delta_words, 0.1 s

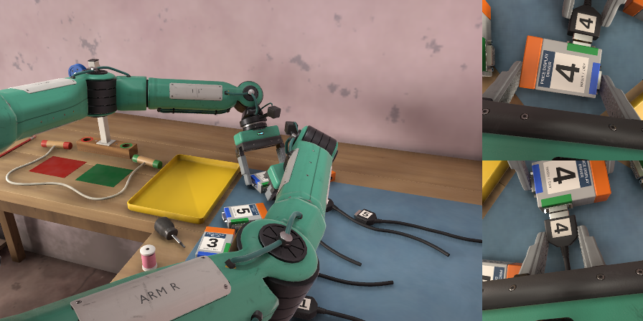R 90 520 843, -24 81 54, 91 -1 42, 39. L 67 525 931, 24 82 -51, -90 -1 -44, 96. Camera 544, 0 46 89, 100 0 0

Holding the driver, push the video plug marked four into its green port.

R left 1 down 2 away 2 tipaway 0 close 11 L down 3 near 1 tipaway 0 close 11
